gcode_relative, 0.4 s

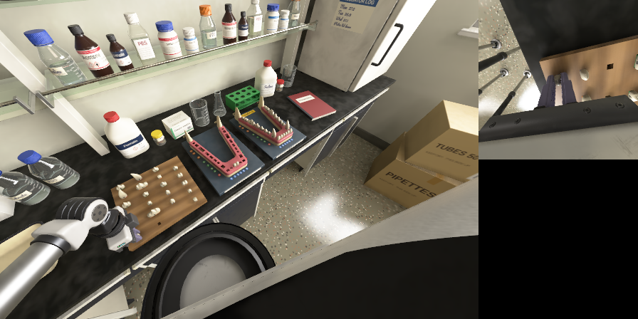R 472 255 37, 0 0 -100, 95 30 0, 12. Base. Camera 240 -25 611, 57 -21 -79, -34 -94 0

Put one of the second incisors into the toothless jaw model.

G91 G1 X0.0 Y0.0 Z13.1 A0.0 B0.0 C0.0 S8.7
